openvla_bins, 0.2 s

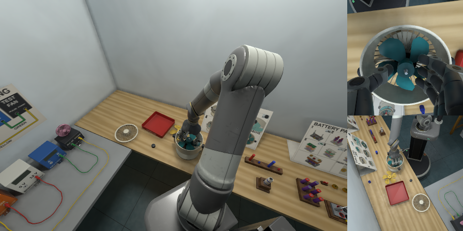R 105 156 899, -2 68 73, -84 -40 36, 55, tips 0 -39 176, 30 37 178, 0 40 178, -30 37 178. Base. Head -27 46. Camera 891, 0 -70 -72

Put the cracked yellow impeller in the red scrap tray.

128 128 128 128 128 128 92 128 128 128 128 128 128 128 128 128 128 128 128 128 128 128 128 128
